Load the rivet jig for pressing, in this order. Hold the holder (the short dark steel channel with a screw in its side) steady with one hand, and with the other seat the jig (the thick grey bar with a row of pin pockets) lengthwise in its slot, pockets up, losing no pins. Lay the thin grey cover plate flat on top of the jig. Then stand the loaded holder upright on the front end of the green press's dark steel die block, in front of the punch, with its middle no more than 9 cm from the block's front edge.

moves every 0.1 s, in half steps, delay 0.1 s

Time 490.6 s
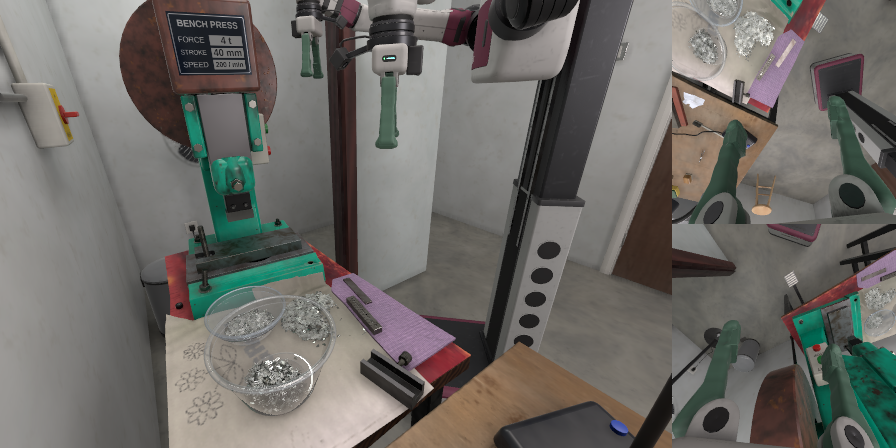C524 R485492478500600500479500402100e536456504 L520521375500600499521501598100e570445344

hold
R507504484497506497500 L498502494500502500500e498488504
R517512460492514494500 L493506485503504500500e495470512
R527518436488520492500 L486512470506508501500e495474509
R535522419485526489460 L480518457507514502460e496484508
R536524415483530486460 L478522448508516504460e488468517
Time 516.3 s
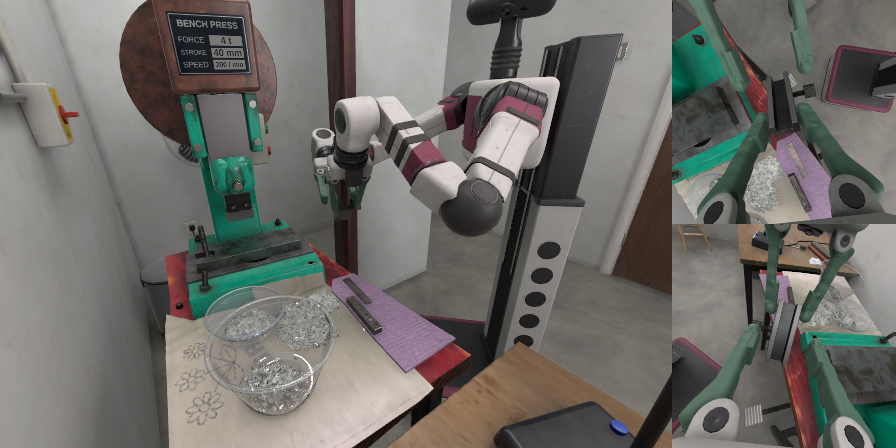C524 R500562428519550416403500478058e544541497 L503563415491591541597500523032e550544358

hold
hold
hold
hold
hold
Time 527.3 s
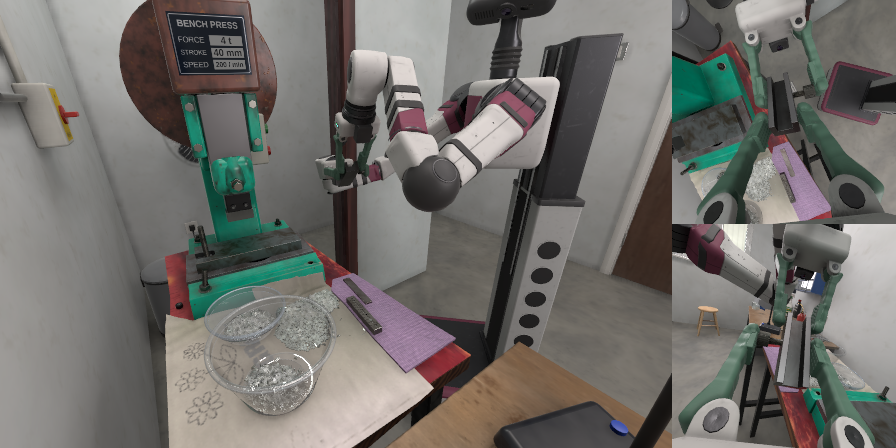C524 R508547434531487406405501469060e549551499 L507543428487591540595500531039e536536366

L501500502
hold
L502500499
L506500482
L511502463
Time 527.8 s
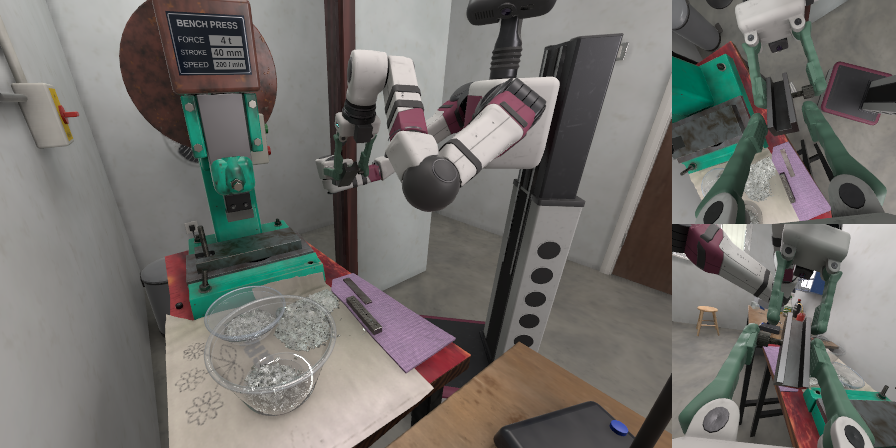C524 R508547434530487406405501469060e549551499 L507543427487591540595500531045e538535363

L507516440503500500500
L500534422506498498485
L492548418507498496500
R501498502500500500500 L486556421509498498500
R498502501504500502500 L485558422510498500500
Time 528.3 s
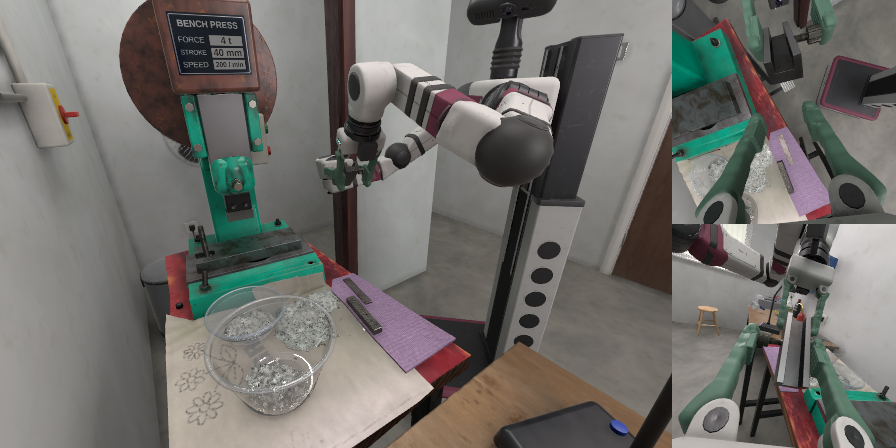C524 R509547434531487406405501469060e549551499 L507552408489589544595496531045e561516344

R497508500508500504500 L486558421508496501500
R497514497514500504500 L493558420510496502500
R495520494521502506500 L498558419508496504500
R494526492525502508500 L504556417508494506500
R492530494529502510500 L509556417508492506500
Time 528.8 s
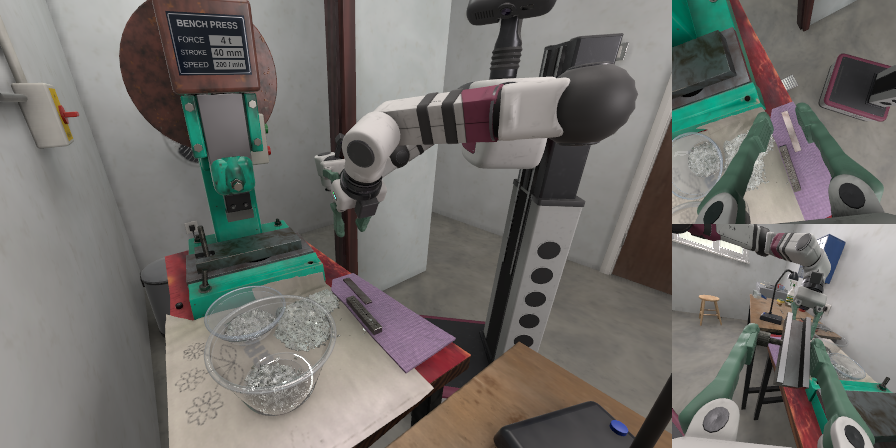C524 R507552433530502405405501470060e548550500 L505569386486584553594494534030e571507342

R492532494532502510500 L513554419508492506500
R491534492533502512500 L519552419509492508500
R489534493533502512500 L526548419508492509500
R491532495532502510500 L529544422508492509500
R493526495528502508500 L524534438505494509500
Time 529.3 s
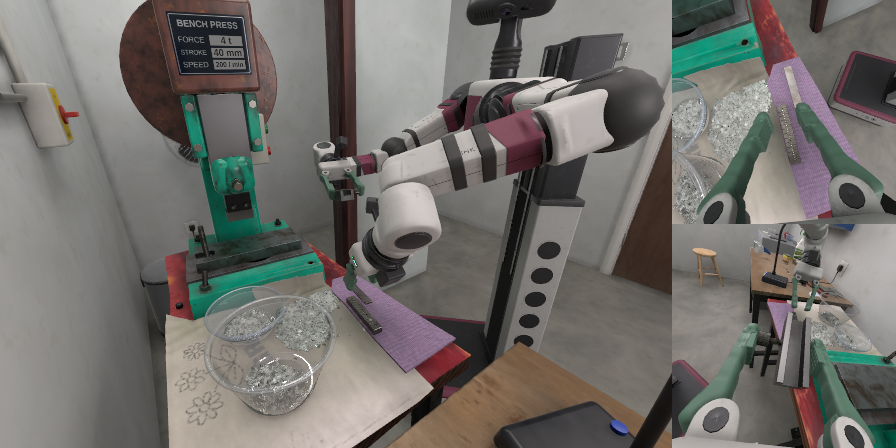C524 R504562431527534410404501472060e546546500 L510584363475577559591498541030e577512340

R495520497522502508500 L518524459502494506500
R496516498515500506500 L510512481
R497508500508500504500
R498502501504500502500 L501500502
R500500500501500502500
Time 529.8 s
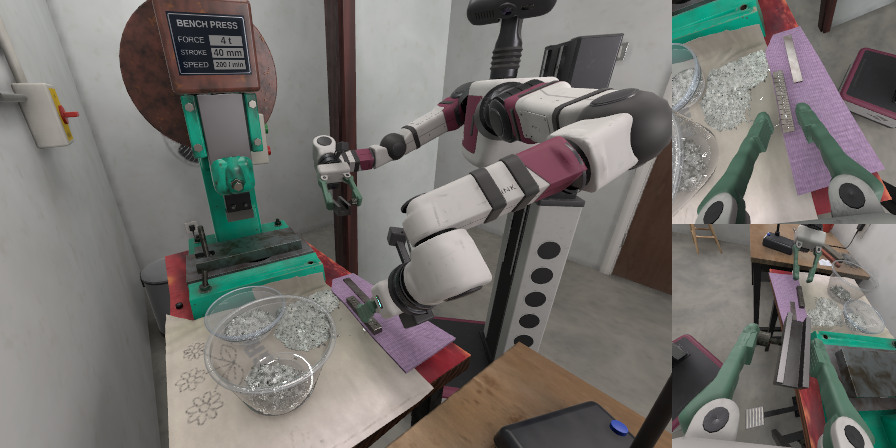C524 R503567430524549416404500473060e545543498 L513588355471574560590500544030e579515339

hold
hold
hold
hold
R503496503
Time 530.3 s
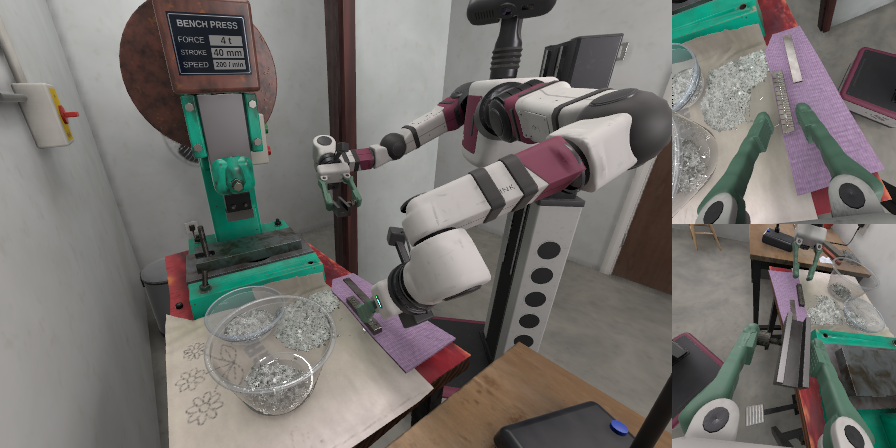C524 R503567430524550417404500473060e545543498 L513588355471575560590500544030e579515339

L501496502
R501496502
hold
hold
hold
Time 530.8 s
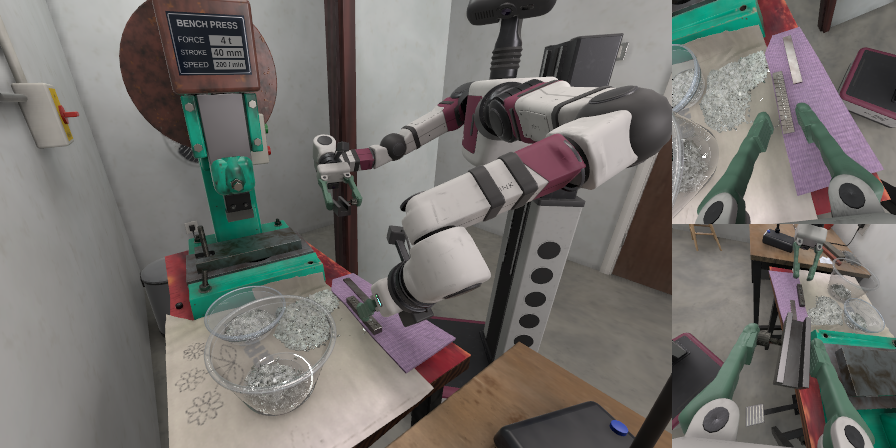C524 R503567430524550417404500472060e545544498 L513588356471575560590500544030e579514339

hold
hold
hold
hold
hold
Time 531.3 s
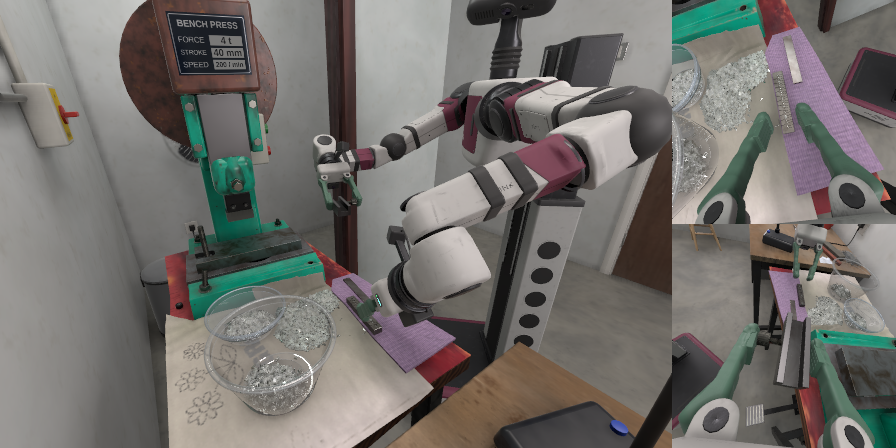C524 R503567430524550417404500473060e545544498 L513588355471575560590500544030e579514339

hold
hold
hold
hold
hold
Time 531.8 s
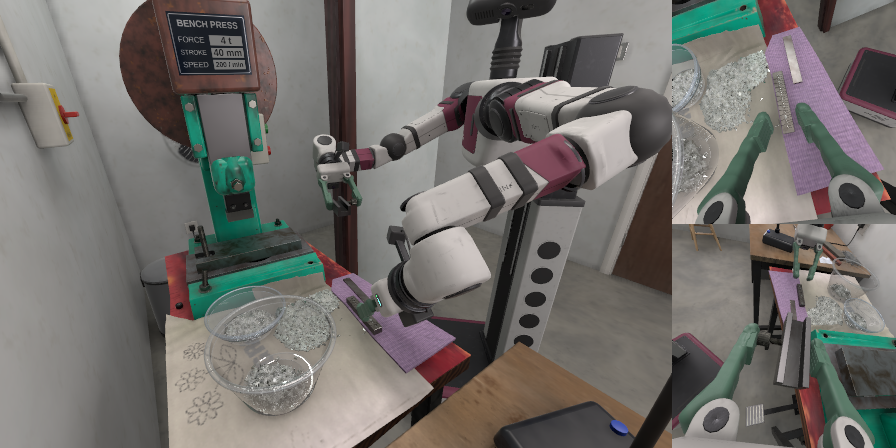C524 R503567430524550417404500473060e545544498 L513588355471575560590500544030e579514339

hold
hold
hold
hold
hold
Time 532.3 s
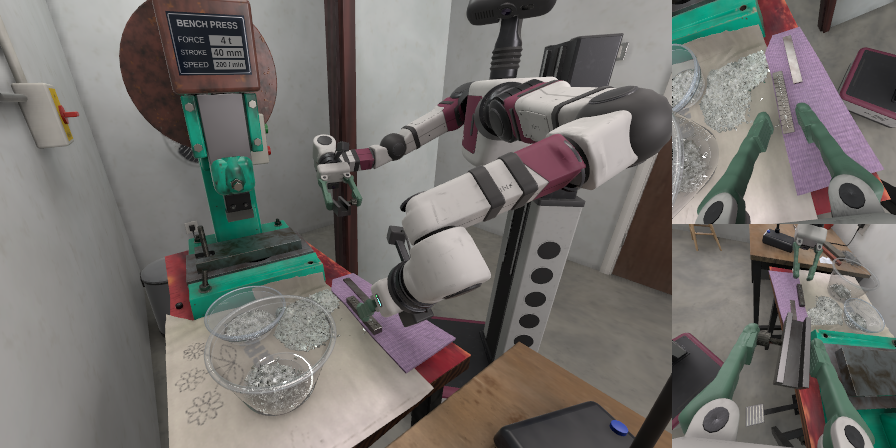C524 R503567430524550417404500473060e545544498 L513588355471575560590500544030e579514339

hold
hold
hold
L497510505
L495522512
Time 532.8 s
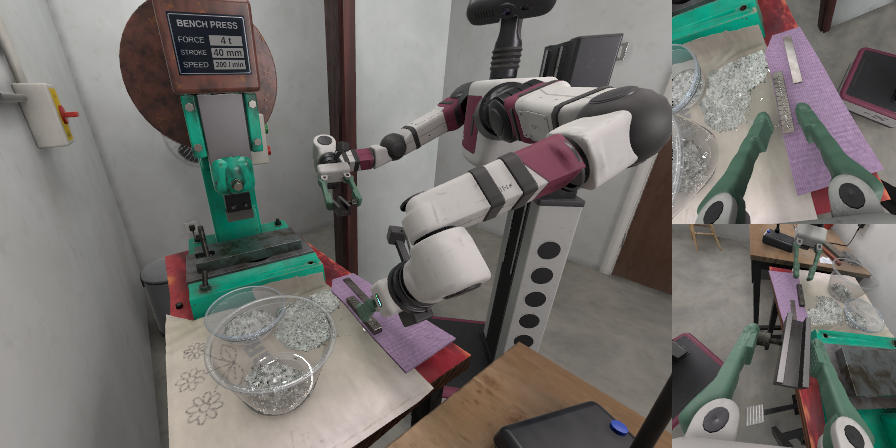C524 R503567430524550417404500472060e545544498 L513588356471575560590500544030e579516339

L493528514
L495532512
L496526511
L499516506500502500500
L501506502
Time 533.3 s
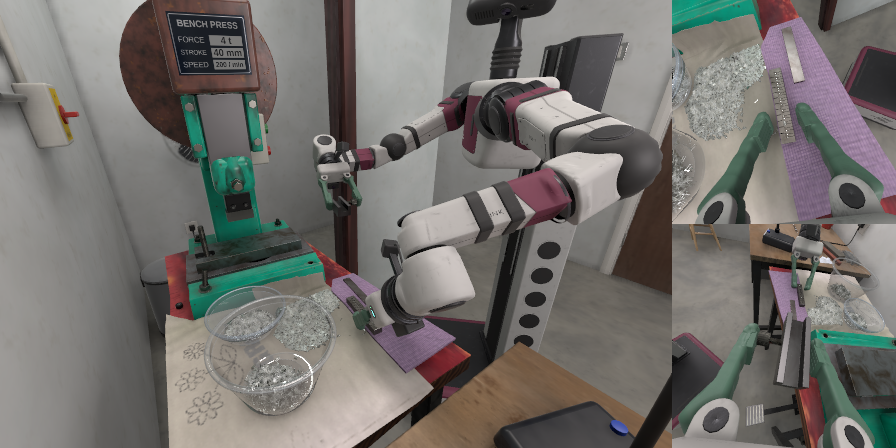C524 R503567430524550417404500473060e545544498 L511596359471574560590500544030e580526340

hold
hold
L500500500498500501469
hold
hold
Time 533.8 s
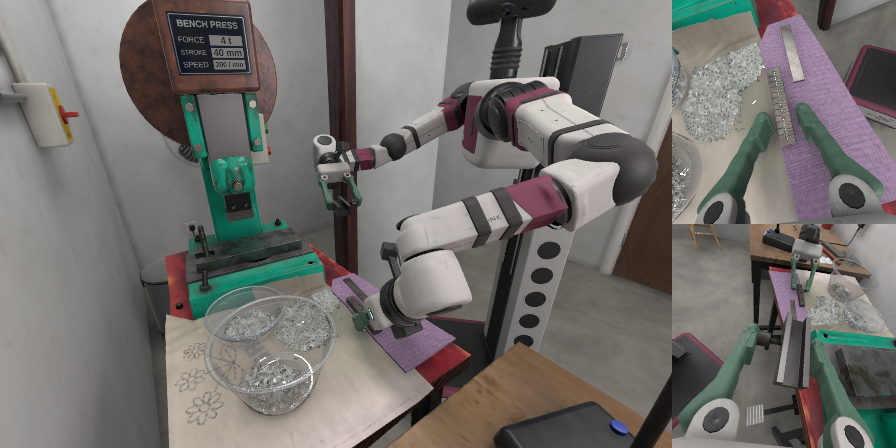C524 R503567430524550417404500473060e545544498 L511596359471575560590500543030e580527340

hold
hold
hold
hold
hold
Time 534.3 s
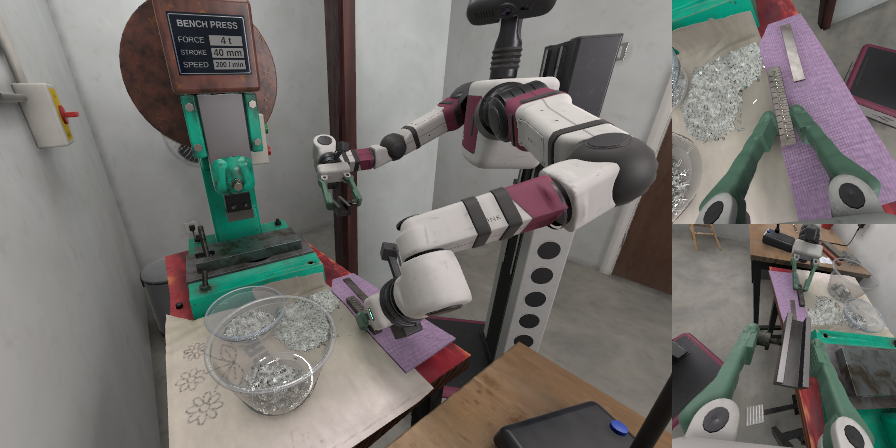C524 R503567430524550417404500473060e545544498 L511597359471575560590500543016e580527340

hold
hold
hold
hold
hold
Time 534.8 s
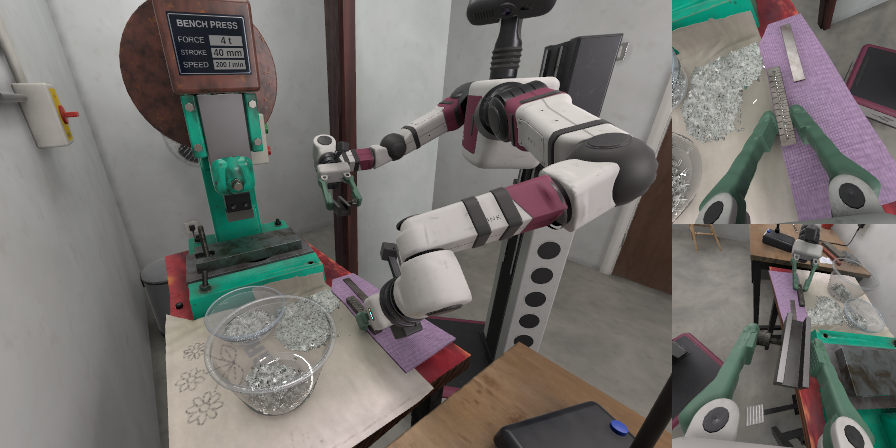C524 R503567430524550417404500473060e545544498 L511597359471575560590500543016e580527340

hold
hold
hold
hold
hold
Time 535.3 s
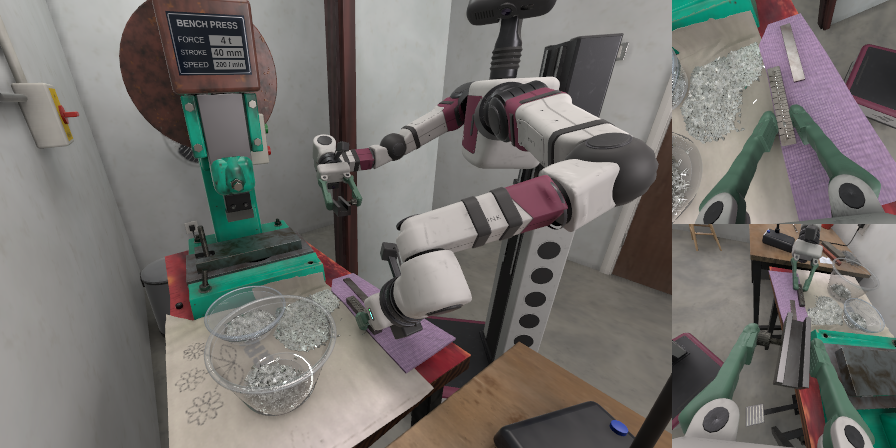C524 R503567430524550417404500473060e545544498 L511597359471575560590500543016e580527340

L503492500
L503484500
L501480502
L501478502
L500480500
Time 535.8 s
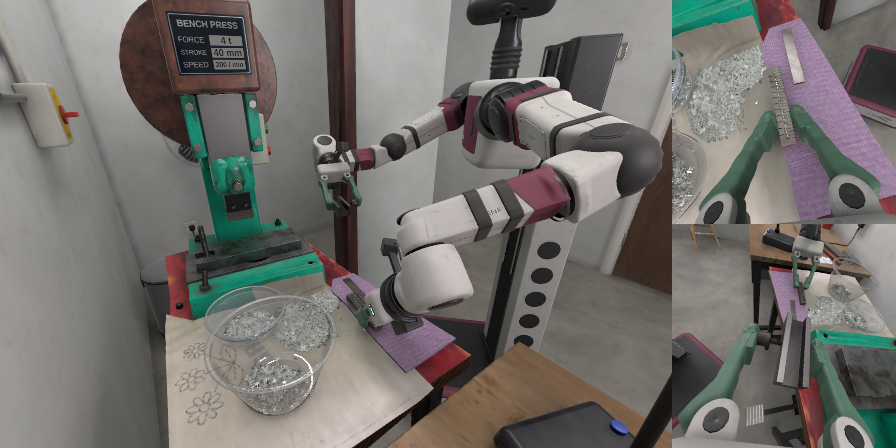C524 R503567430524550417404500472060e545544498 L511593359471575560590500543017e580522340

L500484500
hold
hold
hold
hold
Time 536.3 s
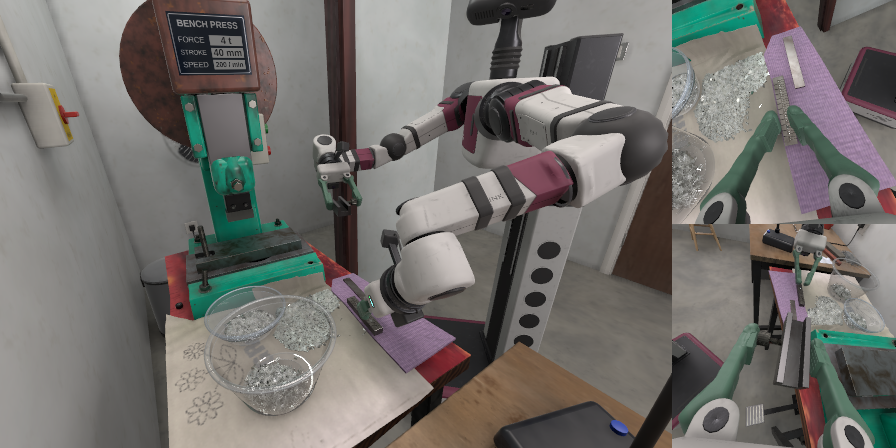C524 R503567430524550417404500473060e545544498 L511591359471575560590500543002e580520340

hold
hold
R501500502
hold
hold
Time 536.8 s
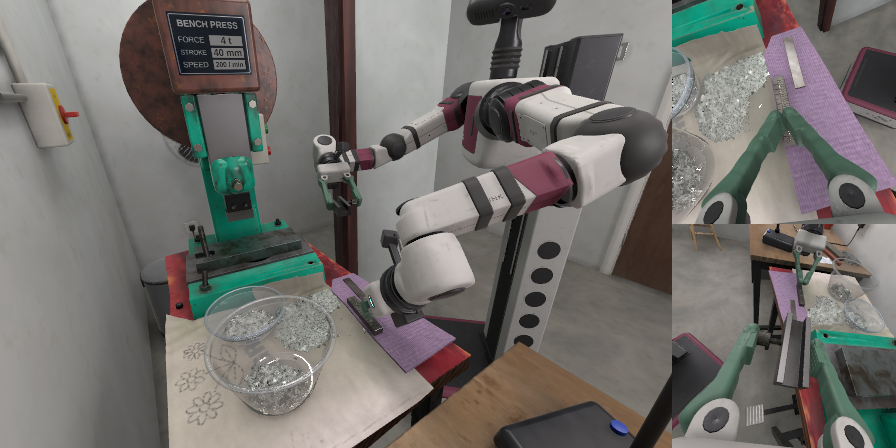C524 R503567430524550417404500473060e545544498 L511591359471575560590500543000e580520340

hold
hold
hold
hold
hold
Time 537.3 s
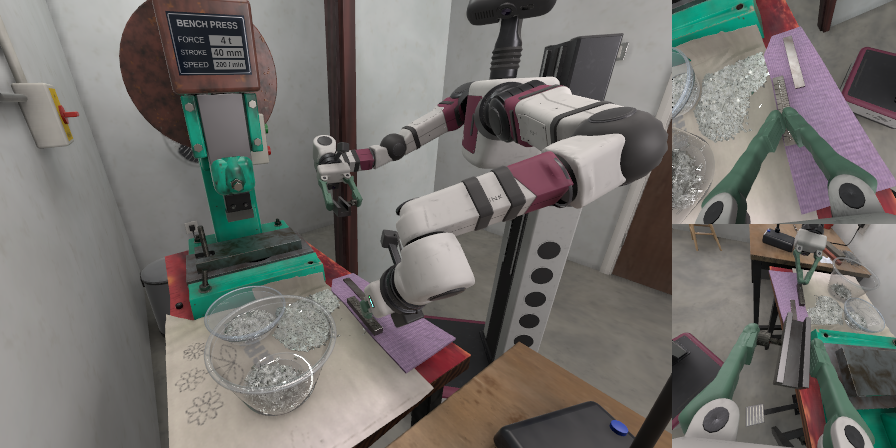C524 R503567430524550417404500473060e545544498 L511591359471575560590500543000e580520340

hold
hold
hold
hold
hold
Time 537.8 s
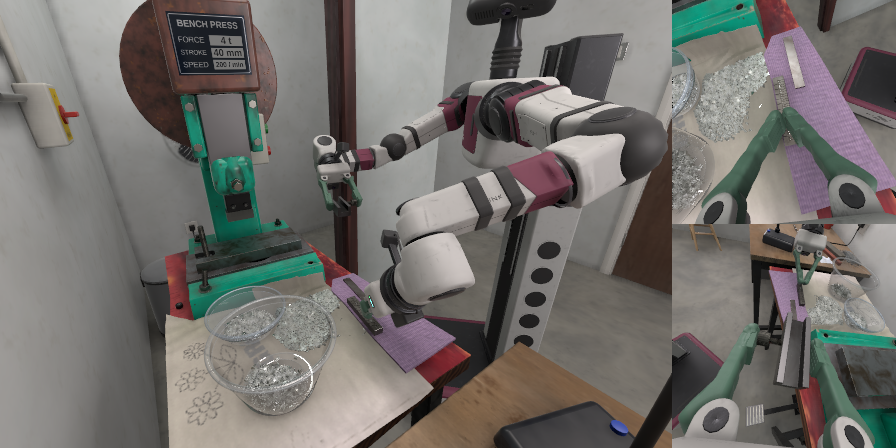C524 R503567430524550417404500473060e545544498 L511591359471575560590500543000e580520340

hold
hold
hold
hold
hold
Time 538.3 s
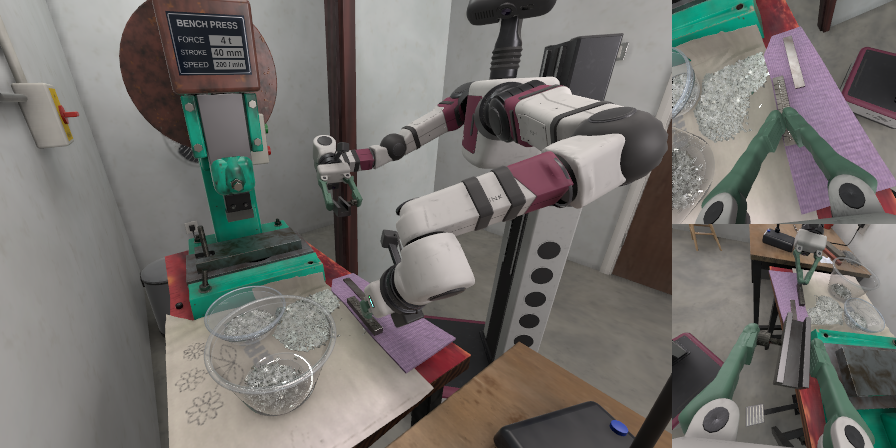C524 R503567430524550417404500473060e545544498 L511591359471575560590500543000e580520340

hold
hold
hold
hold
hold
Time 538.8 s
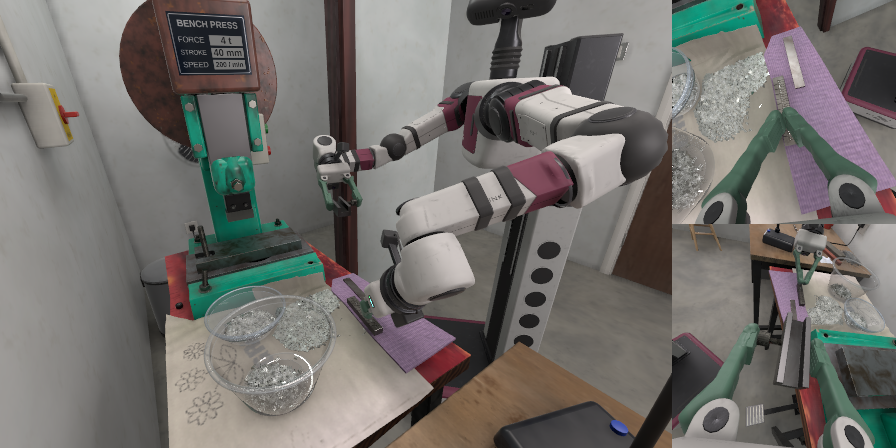C524 R503567430524550417404500473060e545544498 L511591359471575560590500543000e580520340

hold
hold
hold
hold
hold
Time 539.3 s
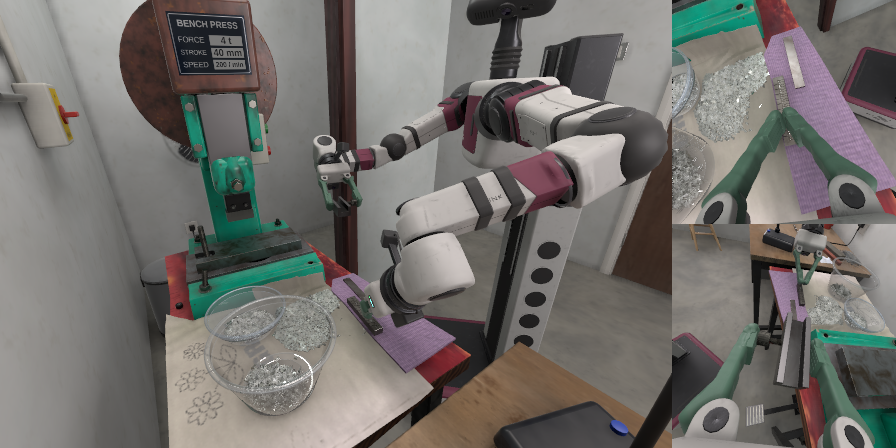C524 R503567430524550417404500473060e545544498 L511591359471575560590500543000e580520340

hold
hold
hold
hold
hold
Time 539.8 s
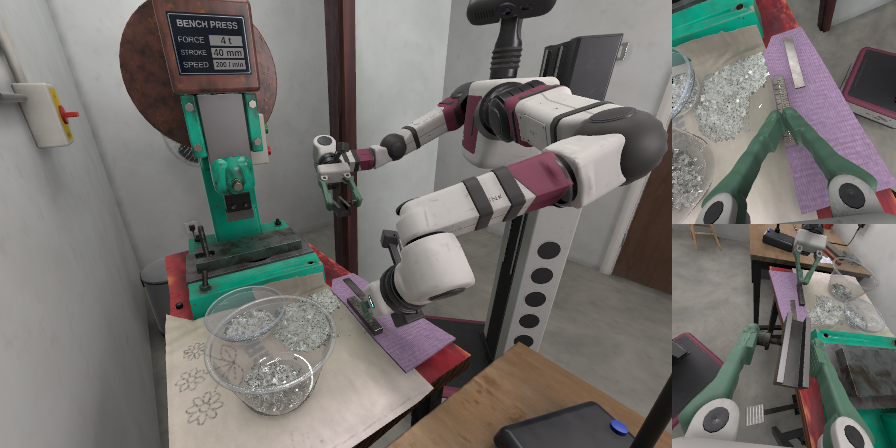C524 R503567430524550417404500473060e545544498 L511591359471575560590500543000e580520340

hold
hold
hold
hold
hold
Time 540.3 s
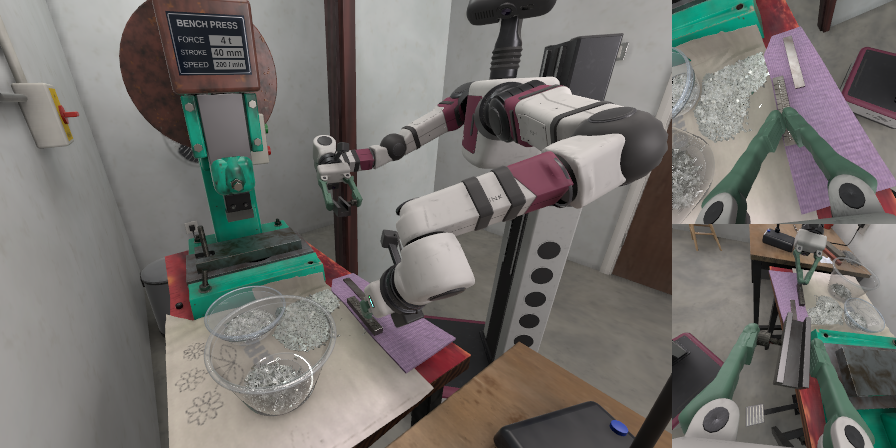C524 R503567430524550417404500473060e545544498 L511591359471575560590500543000e580520340

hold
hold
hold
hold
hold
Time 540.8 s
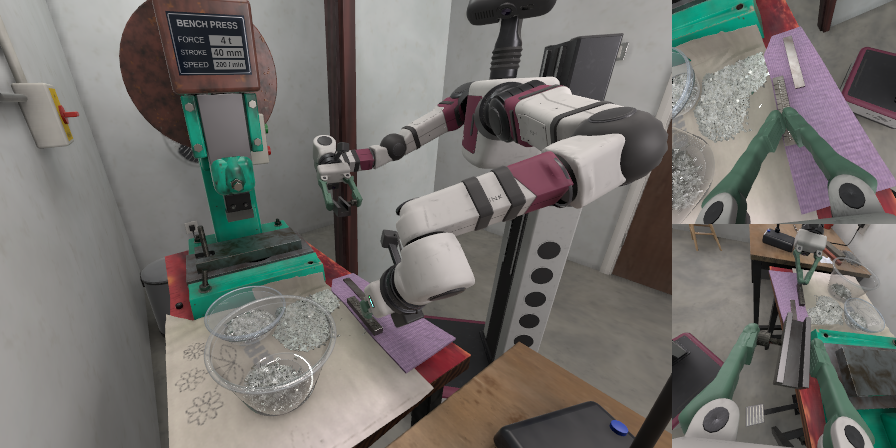C524 R503567430524550417404500473060e545544498 L511591359471575560590500543000e580520340

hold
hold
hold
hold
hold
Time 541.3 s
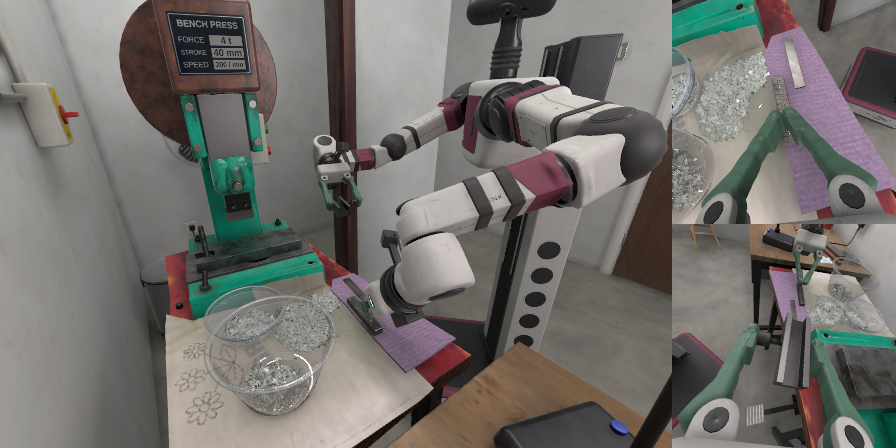C524 R503567430524550417404500473060e545544498 L511591359471575560590500543000e580520340

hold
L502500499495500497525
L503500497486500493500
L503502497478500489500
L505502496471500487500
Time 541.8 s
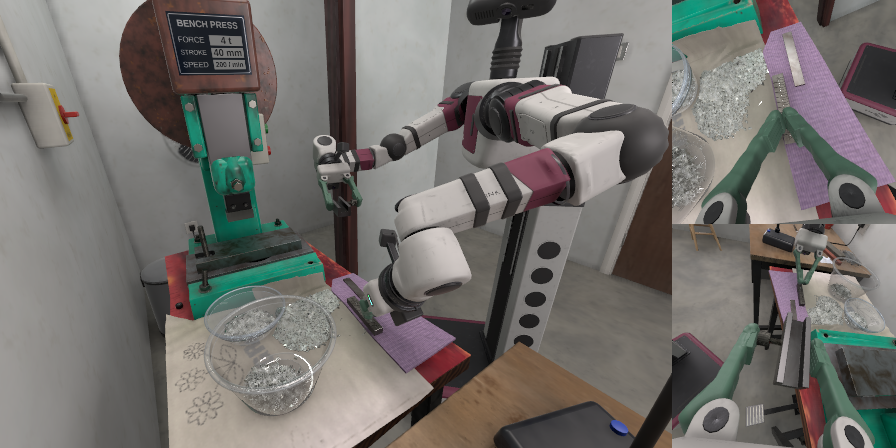C524 R503567430524550417404500473060e545544498 L511591358474580555590500543002e579517339

L505502496469500487500
L503502495470500486500
R500496500 L503502495469500484500
L503504495469502484500
L503504495470500486500
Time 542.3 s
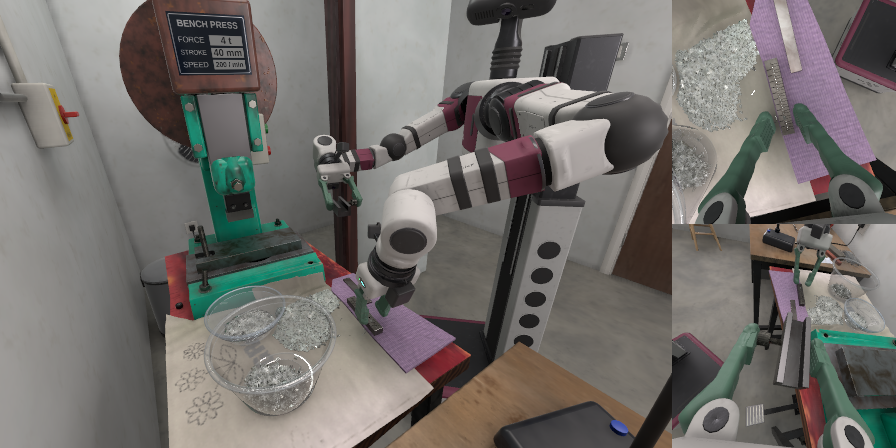C524 R503567430524550417404500473060e545544498 L512592357487595529590499543025e578519340

L503508495473500489500
L503516497482500494500
L502524499493500498500
L502524499
L501518502
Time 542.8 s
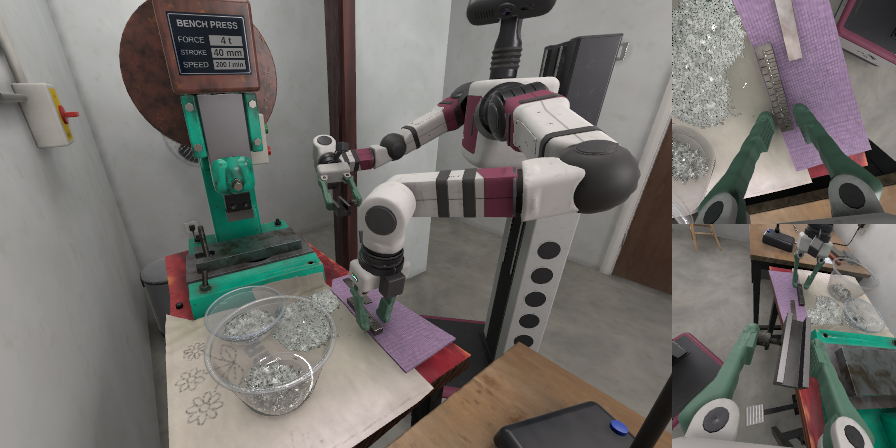C524 R503567430524550417404500473060e545544498 L512596356494599513590500543025e577532342

L501510502
hold
R501498502
L501502502500500500475
hold
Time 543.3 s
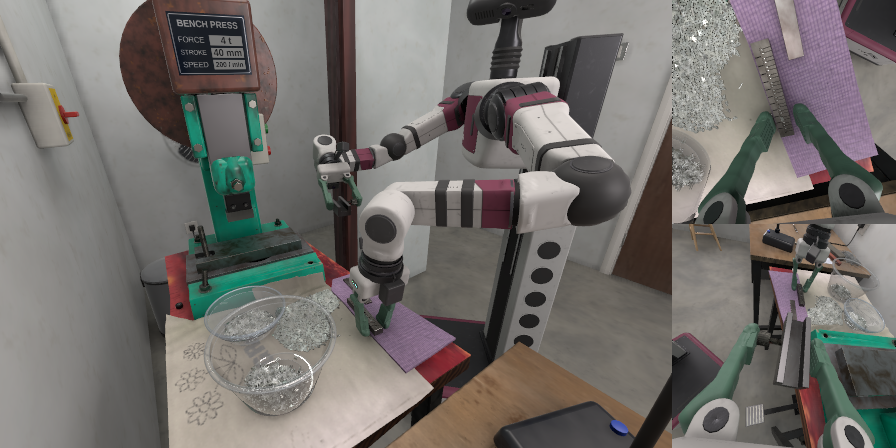C524 R503567430524550417404500473060e545544498 L512598356494599512590500543025e577534342

hold
hold
hold
hold
hold
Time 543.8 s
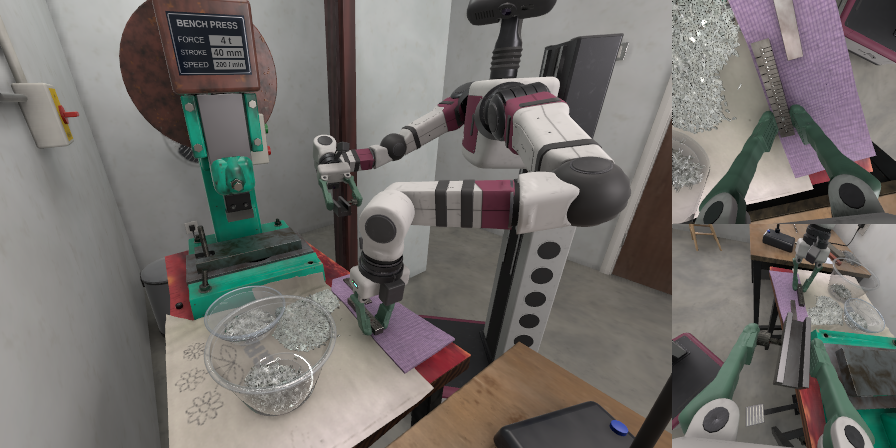C524 R503567430524550417404500473060e545544498 L513598356494599512590500543017e577534342

hold
hold
hold
hold
hold
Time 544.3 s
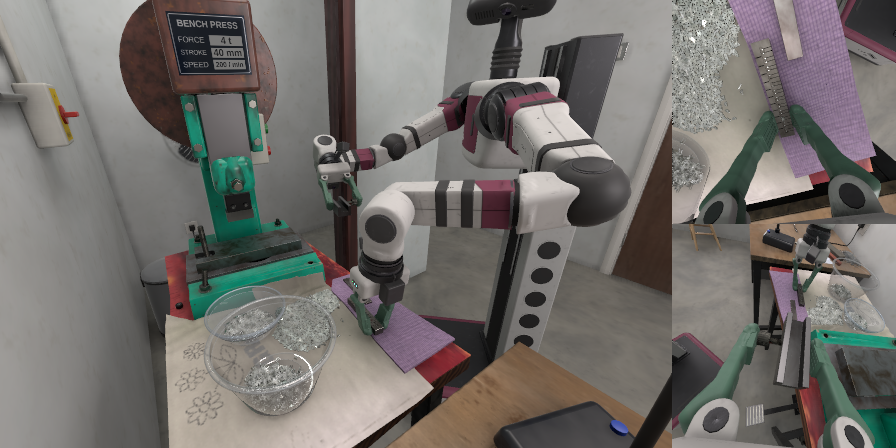C524 R503567430524550417404500473060e545544498 L513598356494599512590500543016e577534342

hold
hold
hold
hold
hold
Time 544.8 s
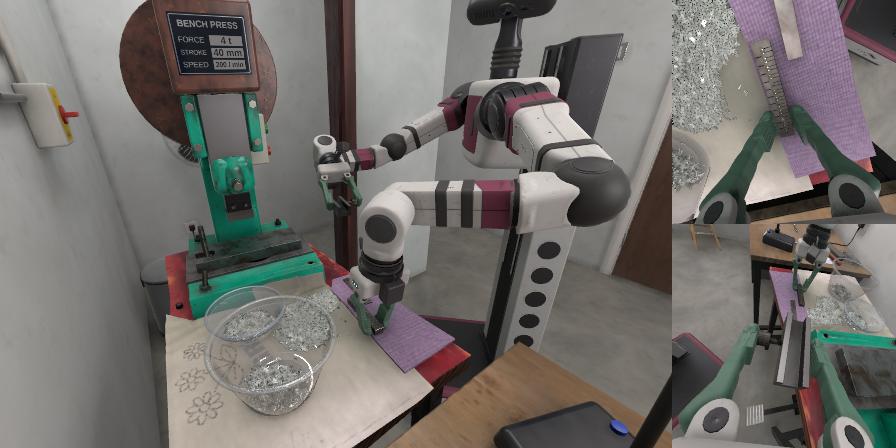C524 R503567430524550417404500473060e545544498 L513598356494599512590500543016e577534342

L500500500
L500494500
L500488500
L500484500
L501482502
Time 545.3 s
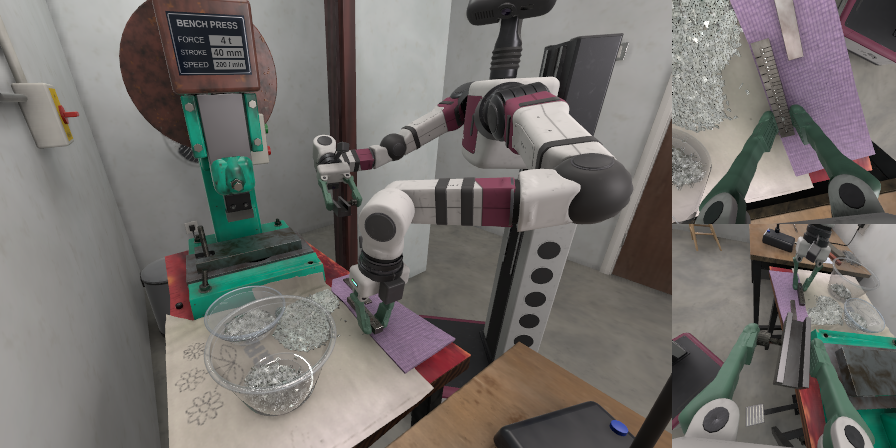C524 R503567430524550417404500473060e545544498 L512597356494599512590500543016e577531342

L501480502
L501484502
L500490500
hold
hold
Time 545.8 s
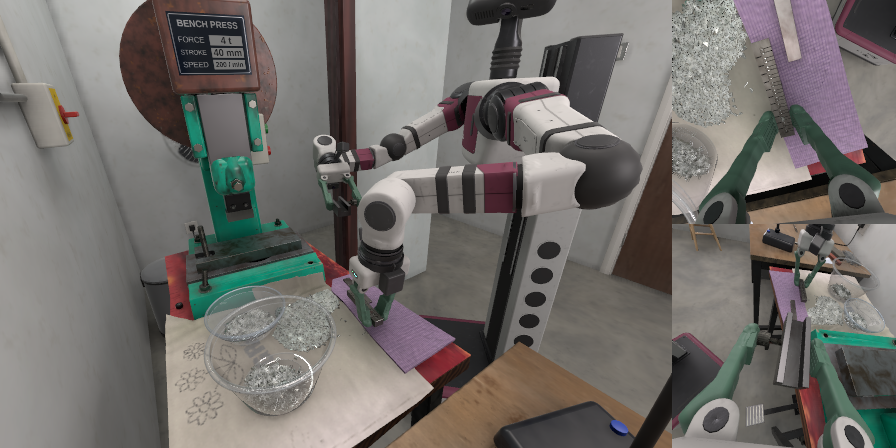C524 R503567430524550417404500473060e545544498 L512593356494599512590500543016e577527341

hold
hold
hold
hold
hold
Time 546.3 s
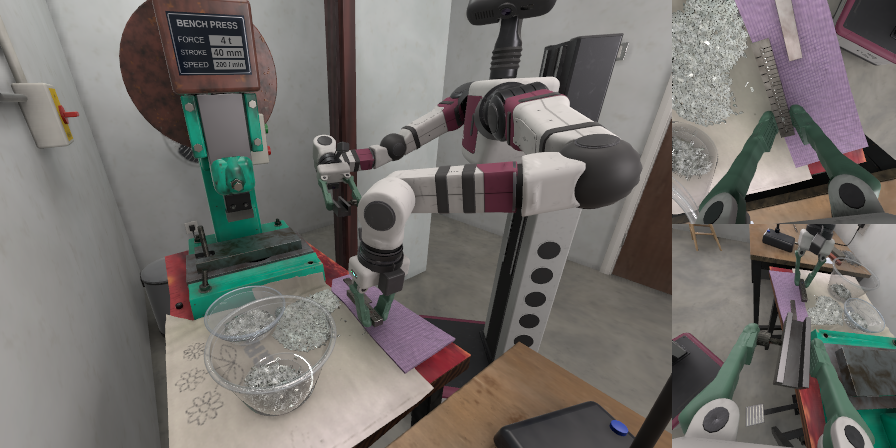C524 R503567430524550417404500472060e545544498 L512593356494599512590500543016e577527341

L503498500
hold
L501498502
hold
hold
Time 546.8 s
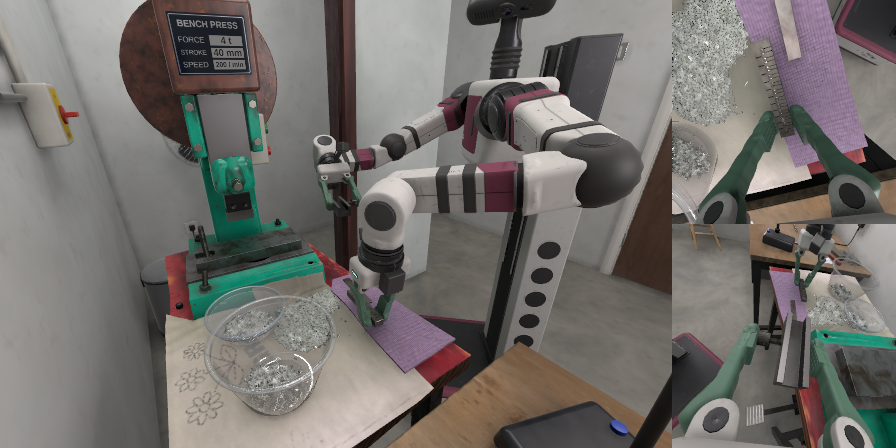C524 R503567430524550417404500472060e545544498 L512593356494599512590500543016e577527341

hold
hold
hold
hold
hold
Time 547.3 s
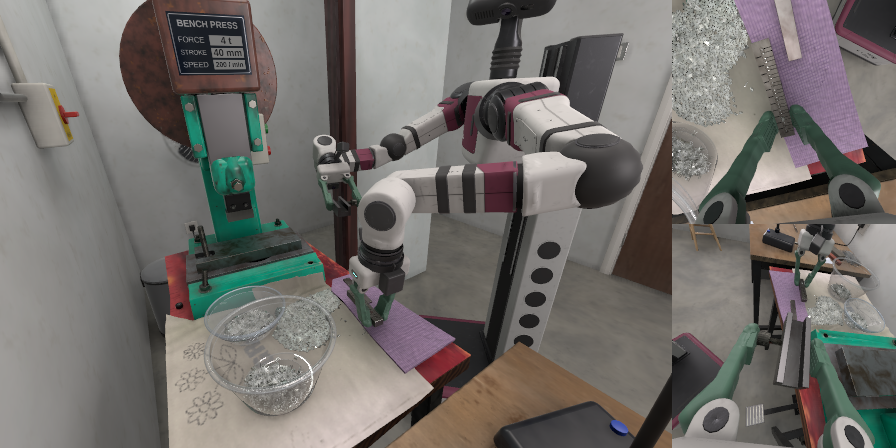C524 R503567430524550417404500473060e545544498 L512593356494599512590500543016e577527341

hold
hold
hold
hold
hold
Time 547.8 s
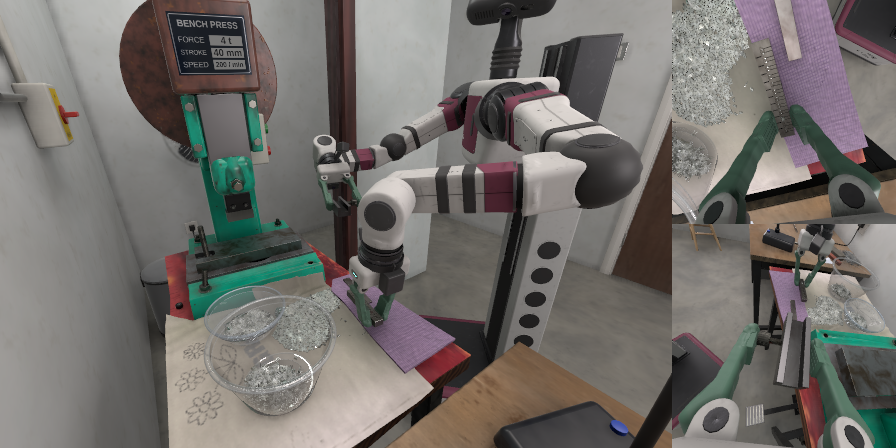C524 R503567430524550417404500473060e545544498 L512593356494599512590500543016e577527341

hold
hold
hold
hold
hold
